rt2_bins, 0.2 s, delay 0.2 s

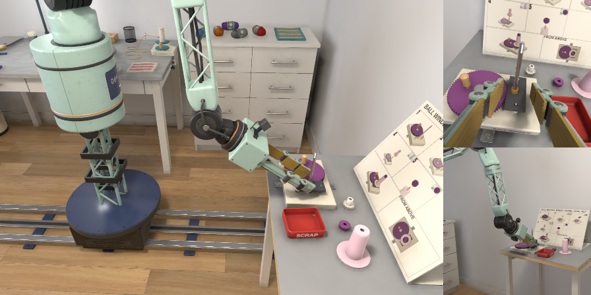R 847 -487 853, 83 1 -56, 1 -100 0, 57. Camera 646 -1202 1457, -4 82 -58, 100 5 0

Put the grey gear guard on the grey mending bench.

0 130 128 127 128 128 128 172
